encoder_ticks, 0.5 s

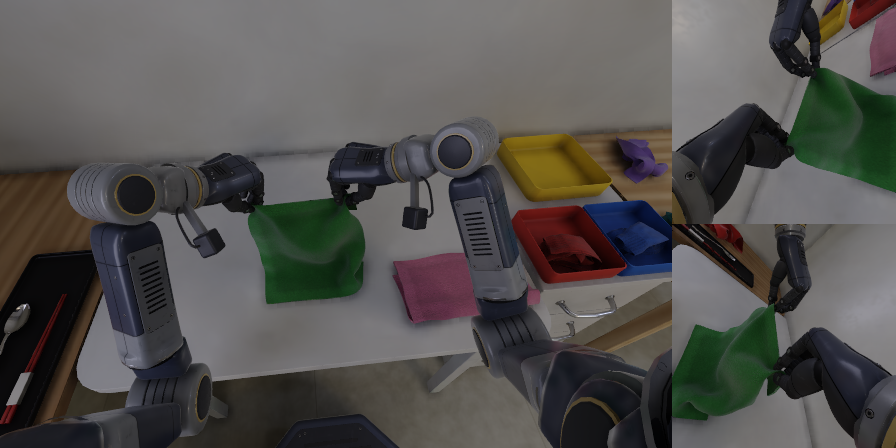R joints 22 39 -30 106 54 -89 -38, 498 -57 952, 29 16 -94, 34 90 26, 0, tips 16 33 123, 22 48 125, 3 46 125, -13 47 122, -28 49 109. L joints 2 30 -3 115 30 -96 -34, 499 102 951, 33 -6 -94, -62 74 -26, 0, tips 15 -39 125, 21 -51 126, 3 -50 125, -12 -47 122, -28 -49 110. Torso joints 516. Base. Head -6 52. Camera 108 -8 1371, 62 -6 -78, -10 -100 0
2294,2486,1707,3249,2660,1039,1621,0,16,33,123,22,48,125,3,46,125,-13,47,122,-28,49,109,2068,2386,2017,3356,2387,956,1656,0,15,-39,125,21,-51,126,3,-50,125,-12,-47,122,-28,-49,110,516,0,0,2048,1984,2634

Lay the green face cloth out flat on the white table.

2268,2512,1695,3091,2654,1099,1530,0,19,65,109,18,29,115,6,37,120,-13,46,122,-28,49,109,2068,2404,2008,3204,2378,1034,1599,0,19,-75,105,19,-28,115,5,-40,120,-12,-47,122,-28,-50,110,516,0,0,2048,1985,2634
